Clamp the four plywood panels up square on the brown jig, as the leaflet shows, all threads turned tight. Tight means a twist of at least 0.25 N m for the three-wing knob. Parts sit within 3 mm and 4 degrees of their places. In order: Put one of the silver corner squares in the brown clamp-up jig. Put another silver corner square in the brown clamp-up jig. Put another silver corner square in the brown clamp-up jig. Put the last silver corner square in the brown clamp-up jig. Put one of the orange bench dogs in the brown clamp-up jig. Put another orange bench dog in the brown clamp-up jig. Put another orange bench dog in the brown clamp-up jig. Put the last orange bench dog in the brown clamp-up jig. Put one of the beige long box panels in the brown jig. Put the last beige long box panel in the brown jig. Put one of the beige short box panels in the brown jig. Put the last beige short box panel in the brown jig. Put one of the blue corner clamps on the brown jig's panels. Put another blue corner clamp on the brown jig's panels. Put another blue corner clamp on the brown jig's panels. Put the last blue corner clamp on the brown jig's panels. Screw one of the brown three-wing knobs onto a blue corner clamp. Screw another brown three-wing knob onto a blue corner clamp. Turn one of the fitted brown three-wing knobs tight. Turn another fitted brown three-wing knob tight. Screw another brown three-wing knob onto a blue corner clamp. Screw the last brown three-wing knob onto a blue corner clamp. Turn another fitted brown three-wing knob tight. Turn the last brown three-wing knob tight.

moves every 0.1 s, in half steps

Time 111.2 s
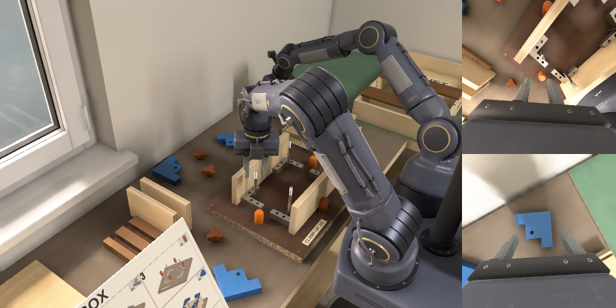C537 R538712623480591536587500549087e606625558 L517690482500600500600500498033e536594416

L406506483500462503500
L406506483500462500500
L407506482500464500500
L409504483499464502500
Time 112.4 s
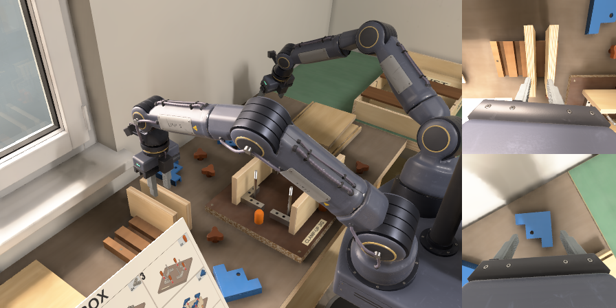C537 R538712623480591536587500549087e606625558 L454694471501600500566500575033e515613425

L454502491499482502500
L475502494500490503500
L490500497
L497498498500498500500
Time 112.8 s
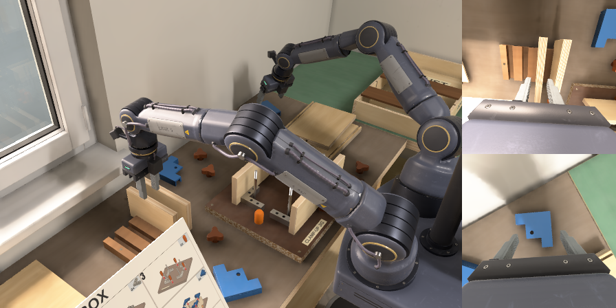C537 R538712623480591536587500549087e606625558 L448694471500600500560500580033e512618427

hold
hold
L503514500
L504530501502500501500
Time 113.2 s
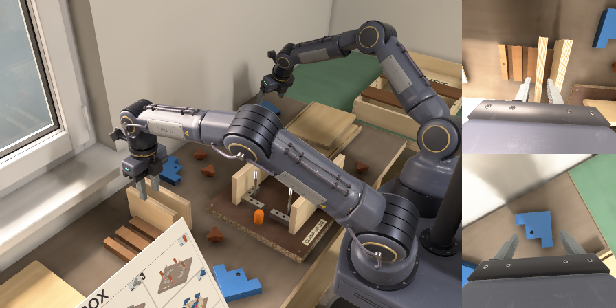C537 R538712623480591536587500549087e606625558 L448697471500600500560500580033e512619428

L504542501
L503546500e486522499
L503548500
L502544501
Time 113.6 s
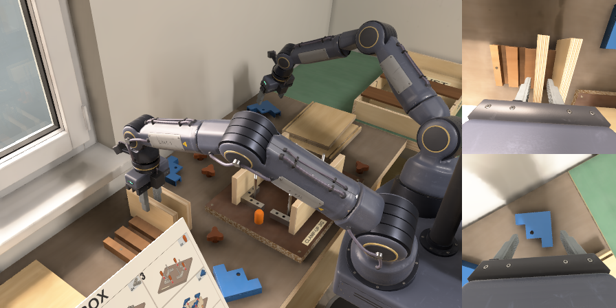C537 R538712623480591536587500549087e606625558 L449706471500600500560500580033e510622428

L501532498
L501522498
R501498498 L501510498
hold
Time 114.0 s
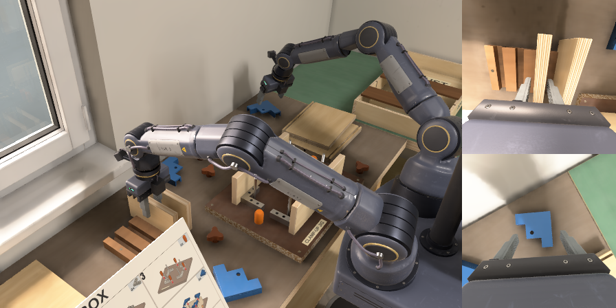C537 R538712623480591536587500549087e606625558 L449711471500600500560500580033e509624428

hold
L503498500500498500474
hold
hold
L501498498
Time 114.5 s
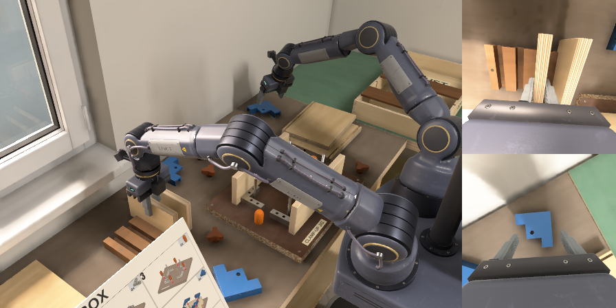C537 R538712623480591536587500549087e606625558 L449711471500600500559500580018e509624428

hold
hold
L501494498
L501478498
L503456500
